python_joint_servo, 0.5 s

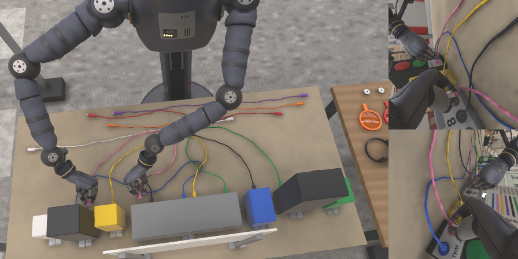R joints 65 63 -99 74 -21 24 23, 611 -391 52, 74 -9 -66, 1 99 -13, 1, tips 11 36 124, 16 59 126, 7 45 63, -10 43 56, -22 41 51. L joints 61 -8 -93 58 21 -36 -11, 606 -198 52, 74 12 -66, -3 99 14, 1, tips 12 -35 124, 16 -57 125, 7 -45 62, -10 -43 56, -22 -42 51. Torso joints 771. Base. Camera 867 -47 1274, -38 6 -92, 11 99 2
right.servo_j([1.127, 1.105, -1.723, 1.293, -0.372, 0.411, 0.403])
right.gripper.move(0.001)
right.move_thumb(0.011, 0.036, 0.124)
right.move_index(0.016, 0.059, 0.126)
right.move_middle(0.007, 0.045, 0.063)
right.move_ring(-0.010, 0.043, 0.056)
right.move_little(-0.022, 0.041, 0.051)
left.servo_j([1.056, -0.147, -1.631, 1.011, 0.360, -0.636, -0.192])
left.gripper.move(0.001)
left.move_thumb(0.012, -0.035, 0.124)
left.move_index(0.016, -0.057, 0.125)
left.move_middle(0.007, -0.045, 0.062)
left.move_ring(-0.010, -0.043, 0.056)
left.move_little(-0.022, -0.042, 0.051)
torso.move(0.771)
base.move(0.000, 0.000, 0.000)

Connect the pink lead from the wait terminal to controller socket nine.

right.servo_j([1.127, 1.097, -1.723, 1.282, -0.370, 0.412, 0.403])
right.gripper.move(0.000)
right.move_thumb(0.013, 0.049, 0.120)
right.move_index(0.018, 0.047, 0.122)
right.move_ring(-0.011, 0.043, 0.055)
right.move_little(-0.021, 0.041, 0.051)
left.servo_j([1.050, -0.155, -1.623, 0.983, 0.362, -0.618, -0.207])
left.gripper.move(0.000)
left.move_thumb(0.017, -0.045, 0.121)
left.move_index(0.018, -0.050, 0.123)
left.move_ring(-0.010, -0.043, 0.055)
left.move_little(-0.022, -0.042, 0.050)
